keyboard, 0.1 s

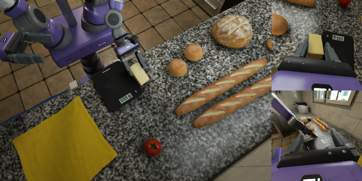R -317 438 361, 99 13 3, 6 -23 -97, 94. L -23 647 404, 38 74 -56, -83 1 -56, 57. Camera 724, -4 91 42, 100 4 0

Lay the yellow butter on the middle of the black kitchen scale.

L> a18 s8 q1 x3
